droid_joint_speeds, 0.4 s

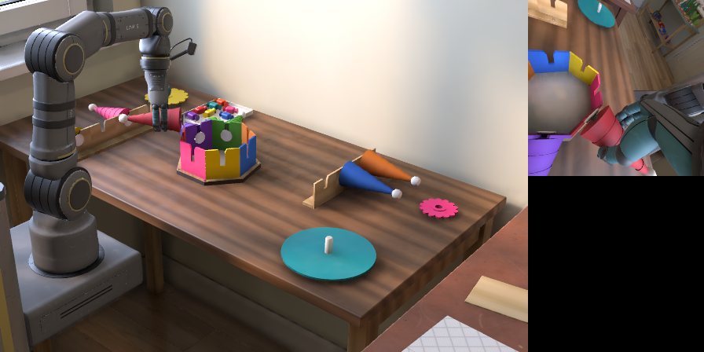R joints -12 0 0 100 -7 93 154, 384 46 115, 30 23 -93, -72 -58 -38, 35, tips 13 15 104, 18 64 105, 3 62 105. Torso joints 307. Base. Camera -740 -1191 844, 68 57 -46, 65 -76 1

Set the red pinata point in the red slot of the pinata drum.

[0.01, 0.02, 0.00, 0.14, -0.02, -0.16, 0.02, 0.75, 0.000, 0.000, 0.000, 0.000, 0.000, 0.000, 0.000, 0.000, 0.000, 0.000, 0.000, 0.000, 0.000]
